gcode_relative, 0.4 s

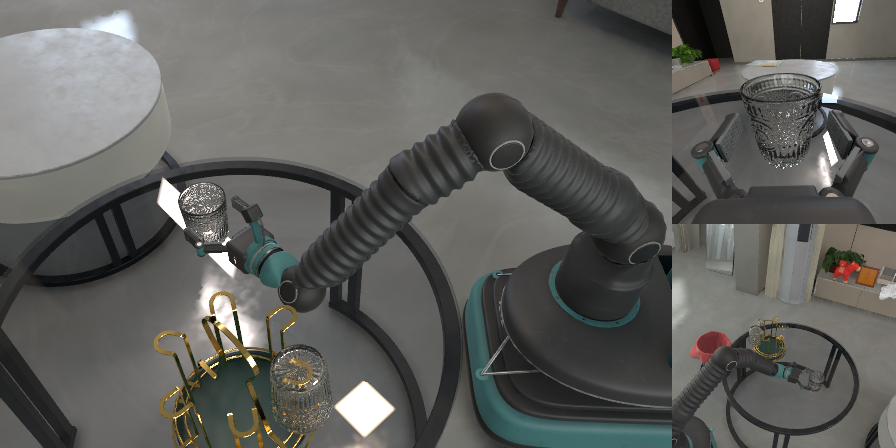R 803 0 62, 76 -66 0, -66 -76 0, 96. Camera 562 736 855, 1 -68 -74, -100 -3 1

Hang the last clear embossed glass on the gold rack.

G91 G1 X16.3 Y-13.6 Z-0.1
